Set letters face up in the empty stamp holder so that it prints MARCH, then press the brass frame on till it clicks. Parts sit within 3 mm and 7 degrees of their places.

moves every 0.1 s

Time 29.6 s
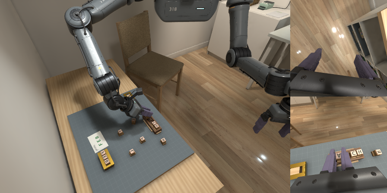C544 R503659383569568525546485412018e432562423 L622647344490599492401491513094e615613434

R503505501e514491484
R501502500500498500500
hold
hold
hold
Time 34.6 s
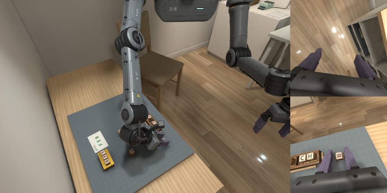C544 R519668351563571532546500411033e482576405 L622647344490599492401491513094e615613434

hold
hold
hold
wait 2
R498490502500504501500
R497479505501510501500
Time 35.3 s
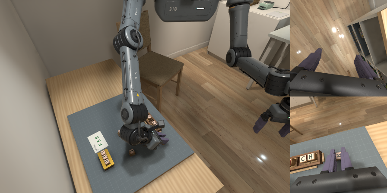C544 R519667351564571531543500410017e478573404 L622647344490599492401491513094e615613434

R495473508501517502500
R495474512502522503500e426484520
R493478515502526503500e426500535
R491487516503531503500e433511544
R490494518503535503500e442514548
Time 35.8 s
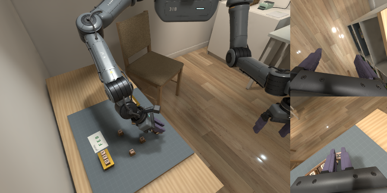C544 R515655358567574504499505400017e440567417 L622647344490599492401491513094e615613434

R490498518503536502500
R490499518504536501500
R489499518504536501500
R489501519504536501500
R489504519505534501500
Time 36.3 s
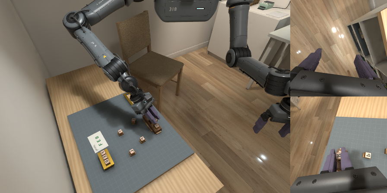C544 R509654368553578466436511424017e422571439 L622647344490599492401491513094e615613434

R490506515504529500500
R492508510502521500500
R496507507501512500500
R498504503
hold
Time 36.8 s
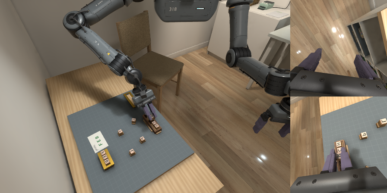C544 R506657373540579453414514450017e419573445 L622647344490599492401491513094e615613434

hold
hold
R501500500
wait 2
R500504501501500500500
R500509501
